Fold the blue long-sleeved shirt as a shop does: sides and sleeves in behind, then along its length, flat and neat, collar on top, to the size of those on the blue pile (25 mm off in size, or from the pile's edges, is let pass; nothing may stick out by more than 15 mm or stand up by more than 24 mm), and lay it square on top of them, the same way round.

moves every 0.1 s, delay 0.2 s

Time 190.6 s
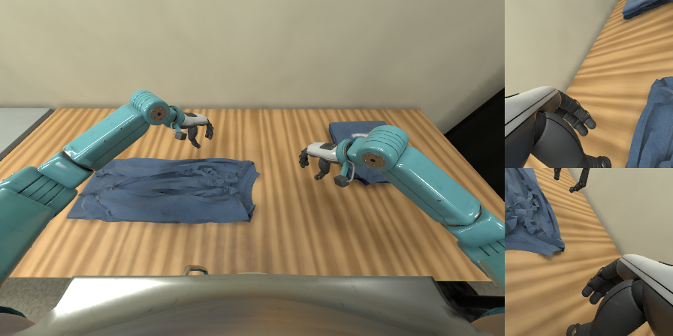C555 R547611328501600500445500583042t515518625i521575625m504575626e614582264 L458613363500600500442500418042t515482624i521425625m504425625e399572287 E500555

R464505481500488500500 L529508497500512500500
R464505482500488500500 L528508497500512500500e515501509
R464506483500489501500 L528508497500512500500e516500509
R465508484500489501500 L528509497500512500500
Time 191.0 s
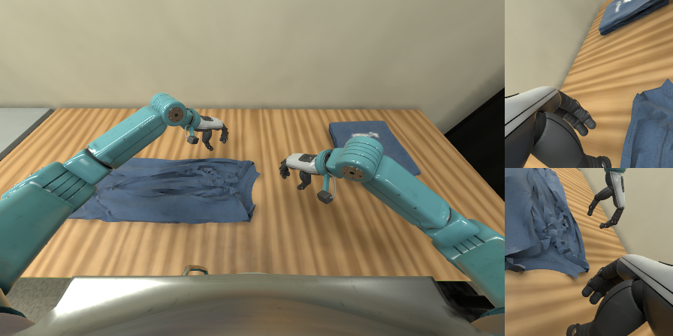C555 R531613320501600500432500573042t515518625i521575625m504575626e608587267 L470616362500600500429500430042t515482624i521425625m504425625e406573291 E500555

R465510484500489500500 L528510497500512500500
R465515485500490500500 L528512497500510499500
R466519486500490500500 L528514496500509499500
R467523487500490500500 L527517495500508500500
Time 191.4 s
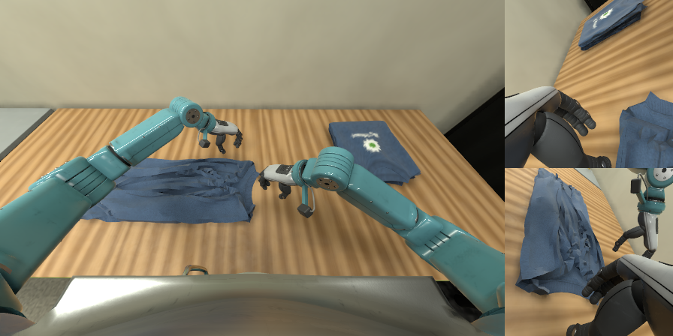C555 R516617313500600500421500561042t515518625i521575625m504575626e599592270 L482620361500600500418499443042t515482624i521425625m504425625e414574295 E500555

R468524488500491500500 L525519496501508500500
R473523490499492501500 L522519496501507500500
R478519493500493501500 L518517497500505500500
R483514494500495500500 L513512498500504500500
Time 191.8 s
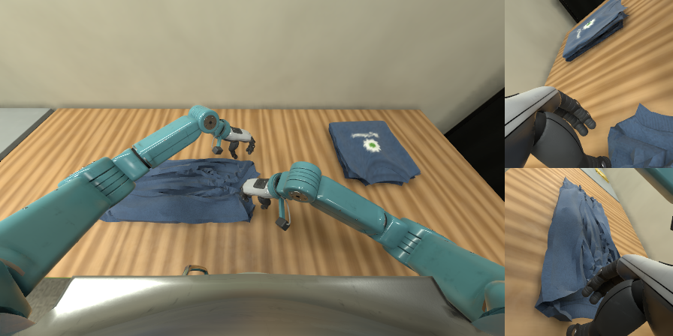C555 R503627308501600500413501550042t515518625i521575625m504575626e589597271 L493628359500600500411500454042t515482624i521425625m504425625e423577297 E500555

R488510496500497500500 L509508498500503500500
R494505498 L505504499
R498502499500499501500
L500500500
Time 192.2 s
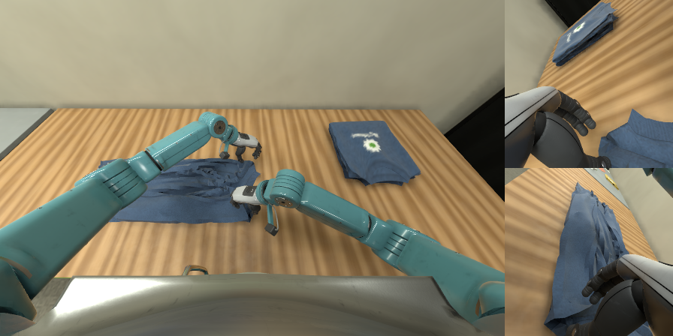C555 R496632306500600500410501544042t515518625i521575625m504575626e584599271 L498632358500600500409500459042t515482624i521425625m504425625e429578297 E500555

hold
hold
hold
R503503500 L501503500
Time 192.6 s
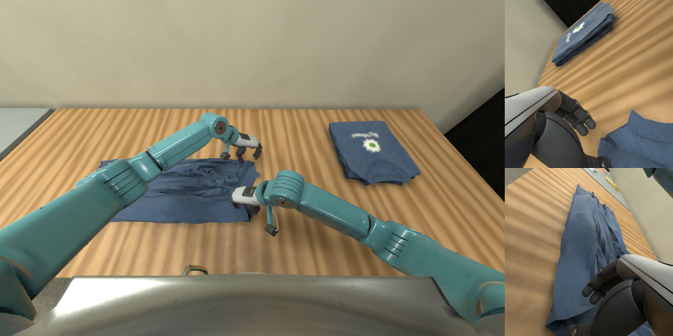C555 R496633306500600500410500543042t515518625i521575625m504575626e584599270 L499633358500600500409500459042t515482624i521425625m504425625e429578297 E500555

R505506500 L503507500
R505509500 L503510499
R503510500500500499500 L502511499
R501511500 L500511500501500499500
R500511499 L500511500
